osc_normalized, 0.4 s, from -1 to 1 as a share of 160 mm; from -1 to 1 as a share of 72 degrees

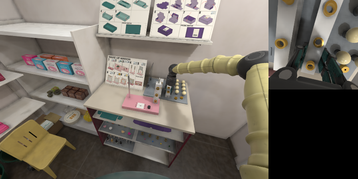R 915 -277 39, 0 0 -100, -26 -97 0, 39. Base. Camera 136 4 677, 78 4 -63, 5 -100 0

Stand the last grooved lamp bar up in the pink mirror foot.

[0.002, 0.002, 0.144, 0.000, 0.000, 0.000, 1.00, 0.000, 0.000, 0.000]
